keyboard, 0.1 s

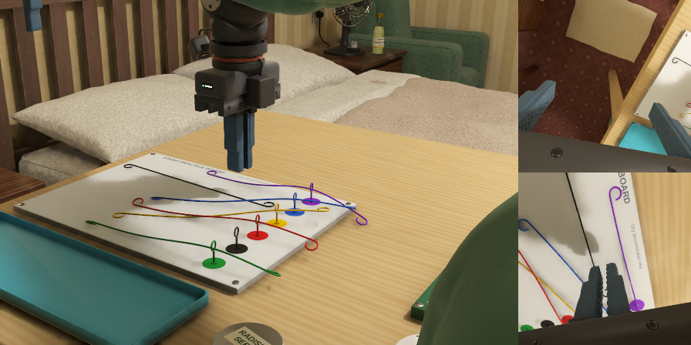R -25 276 776, 0 100 0, 62 0 79, 7. L -359 116 909, 0 100 0, 91 0 -42, 110. Camera 329, 0 35 94, 100 0 0

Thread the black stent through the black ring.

R> a9 f3 w1 z2 L> a1 r1
